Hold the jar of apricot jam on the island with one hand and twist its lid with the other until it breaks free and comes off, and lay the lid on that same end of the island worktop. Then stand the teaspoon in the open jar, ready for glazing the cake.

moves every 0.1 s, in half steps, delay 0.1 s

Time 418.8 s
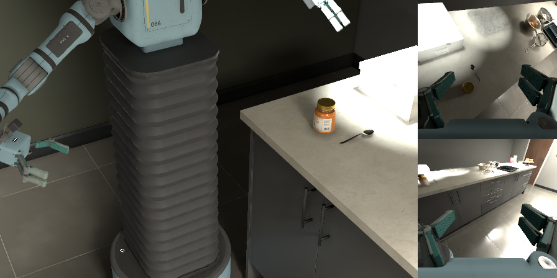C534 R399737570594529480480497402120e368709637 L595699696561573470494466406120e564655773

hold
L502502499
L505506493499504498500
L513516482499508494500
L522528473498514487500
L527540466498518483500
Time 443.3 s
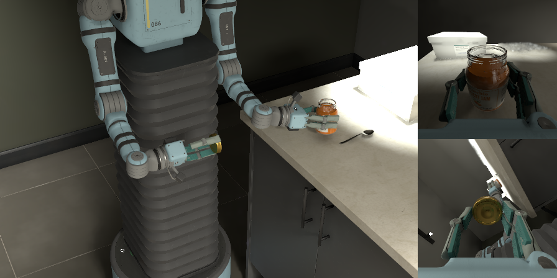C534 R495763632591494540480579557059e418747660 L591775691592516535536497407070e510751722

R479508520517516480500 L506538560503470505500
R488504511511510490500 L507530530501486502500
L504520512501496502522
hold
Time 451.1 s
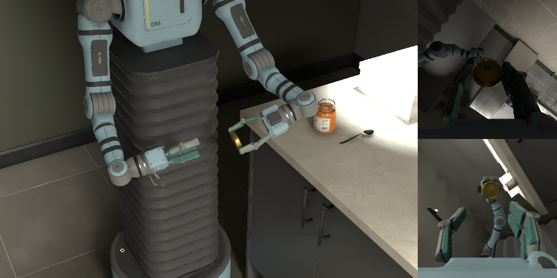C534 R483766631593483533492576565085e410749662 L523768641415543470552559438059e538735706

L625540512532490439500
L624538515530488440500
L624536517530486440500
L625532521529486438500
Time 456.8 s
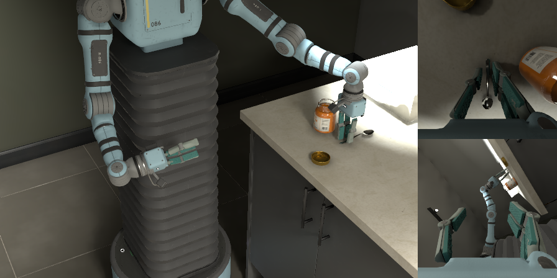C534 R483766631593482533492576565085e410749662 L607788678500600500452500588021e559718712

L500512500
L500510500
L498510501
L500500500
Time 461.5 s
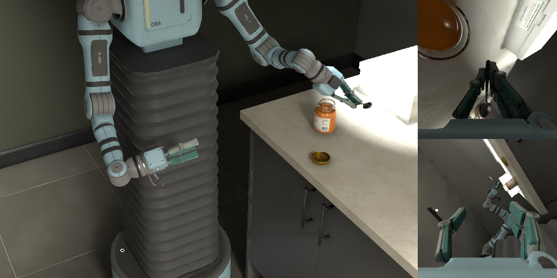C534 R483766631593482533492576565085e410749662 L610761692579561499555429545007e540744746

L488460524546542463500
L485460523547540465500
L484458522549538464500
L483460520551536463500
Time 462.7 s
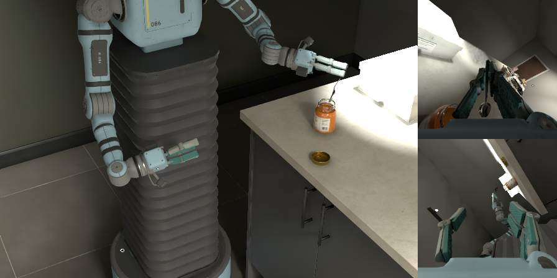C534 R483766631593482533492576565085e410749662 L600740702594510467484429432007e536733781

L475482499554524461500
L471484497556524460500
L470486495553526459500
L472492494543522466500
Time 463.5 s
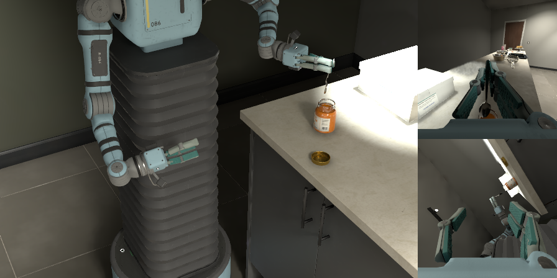C534 R483766631593482533492576565085e410749662 L589735701581498441441499419007e544715792

L500500500
hold
hold
hold
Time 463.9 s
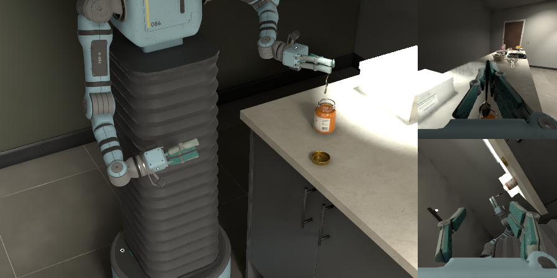C534 R483766631593482533492576565085e410749662 L589735701581497441441499419007e543715792

L509502495494504505500
L517506489489510510500
L518524491490508507500
L513542498495504503500
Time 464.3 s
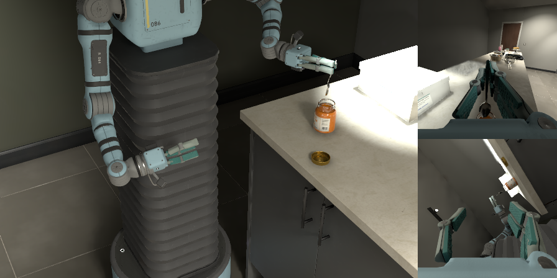C534 R483766631593482533492576565085e410749662 L592735700578498437437493422007e546713791

L501552502
L494556501501502502500
L491556500
L492556502
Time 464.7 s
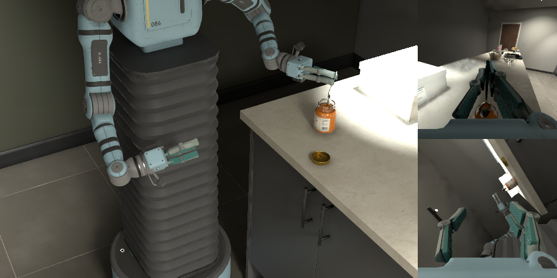C534 R483766631593482533492576565085e410749662 L592748700578497437437491423007e534726790

L494558501
L495556503
L495546503502500504500
L494534501
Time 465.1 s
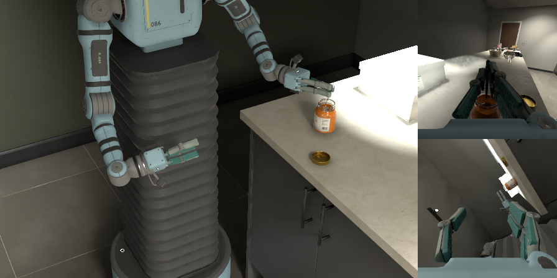C534 R483766631593483533492576565085e410749662 L591759700578497437437491423007e525734786

L496518500
L498508501503502501519
hold
hold
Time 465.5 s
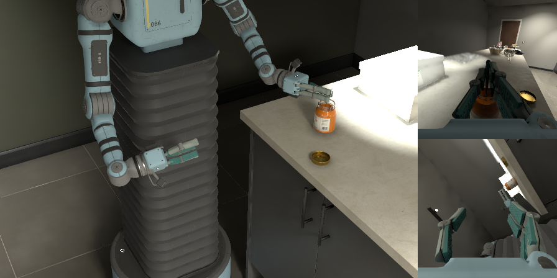C534 R483766631593482533492576565085e410749662 L591761700577498437437492423018e524735786

hold
L498498501500500500505
L492494506
L485488514500500500511
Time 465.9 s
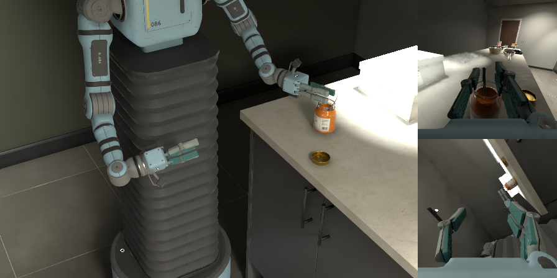C534 R483766631593482533492576565085e410749662 L590761700577499436437492423031e524735786

L473480523
L467472528500500500514
L465464533
L467456537501498502514
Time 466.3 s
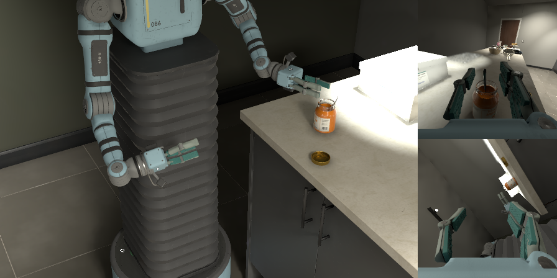C534 R483766631593482533492576565085e410749662 L584755706577500436437492423053e524727794

L466452538506498508500
L464454534511500517509
L462470526515500520500
L465486516515500517500
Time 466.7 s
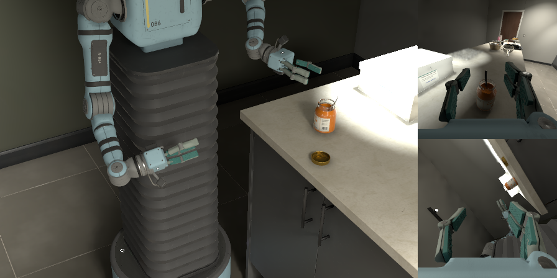C534 R483766631593482533492576565085e410749662 L576747713576514436437490423070e537707801

L481496507509498509500
hold
hold
hold
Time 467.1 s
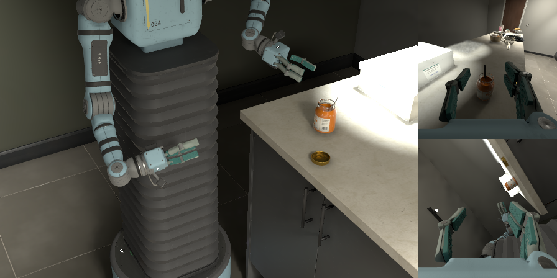C534 R483766631593482533492576565085e410749662 L573747714576520438438491422070e540704800

hold
hold
hold
hold
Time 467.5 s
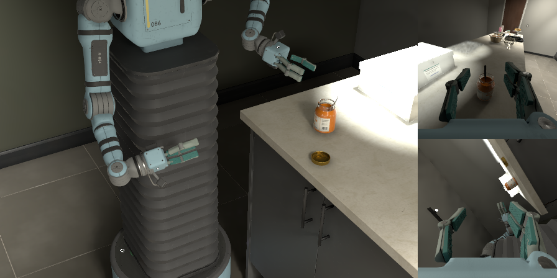C534 R483766631593482533492576565085e410749662 L573747714576519438438491422070e539704801

hold
hold
hold
hold
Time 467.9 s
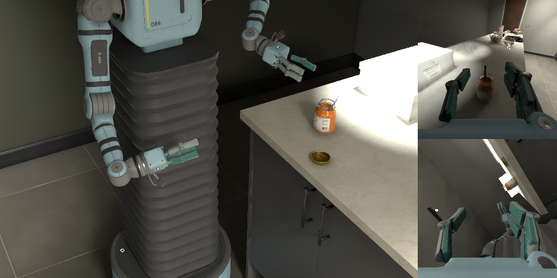C534 R483766631593482533492576565085e410749662 L573747714576519438438491422070e539704801

hold
hold
hold
hold
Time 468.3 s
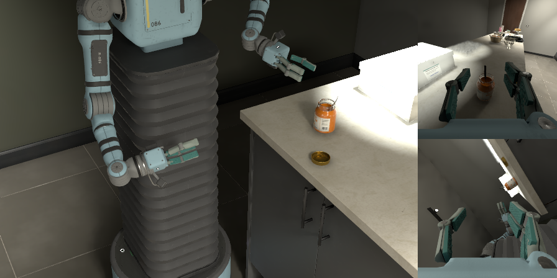C534 R483766631593482533492576565085e410749662 L573747714576519438438491422070e539704801

done
